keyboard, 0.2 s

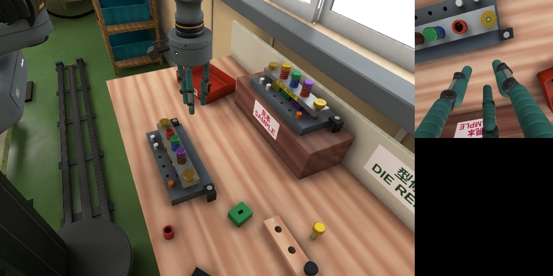R -36 440 583, 1 100 0, -79 1 61, 42. Base. Camera 580, 1 70 71, 100 -1 0

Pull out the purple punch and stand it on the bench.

> a9 r6 s45
